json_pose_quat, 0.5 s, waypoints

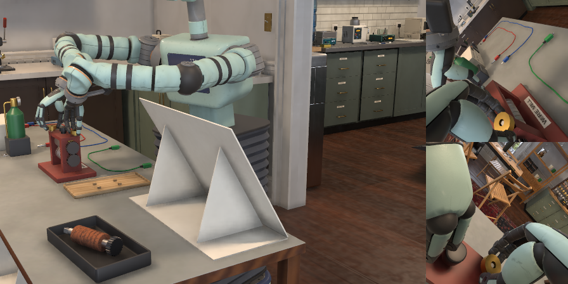R 588 -105 138, 0 0 -100, 94 -34 0, 23, tips 12 21 104, 19 57 105, 3 56 105. L 577 -1 139, 1 0 -100, 18 98 0, 24, tips 13 -20 105, 18 -57 105, 3 -56 105. Base. Camera 1456 1317 496, -73 -64 -25, -66 75 0
{"right": {"position": [0.588, -0.105, 0.138], "rotation": [0.002, -0.819, -0.574, 0.000], "gripper": 0.023, "thumb": [0.012, 0.021, 0.104], "index": [0.019, 0.057, 0.105], "middle": [0.003, 0.056, 0.105]}, "left": {"position": [0.577, -0.001, 0.139], "rotation": [0.004, 0.092, 0.996, 0.002], "gripper": 0.024, "thumb": [0.013, -0.020, 0.105], "index": [0.018, -0.057, 0.105], "middle": [0.003, -0.056, 0.105]}, "base": [0.000, 0.000, 0.000]}

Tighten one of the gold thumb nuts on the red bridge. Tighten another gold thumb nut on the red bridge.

{"right": {"position": [0.587, -0.106, 0.138], "rotation": [0.003, -0.433, -0.901, 0.004], "gripper": 0.030, "thumb": [0.012, 0.018, 0.104], "index": [0.018, 0.061, 0.105], "middle": [0.003, 0.060, 0.105]}, "left": {"position": [0.576, -0.001, 0.138], "rotation": [0.001, -0.408, 0.913, 0.002], "gripper": 0.032, "thumb": [0.013, -0.017, 0.105], "index": [0.018, -0.061, 0.105], "middle": [0.003, -0.060, 0.105]}}
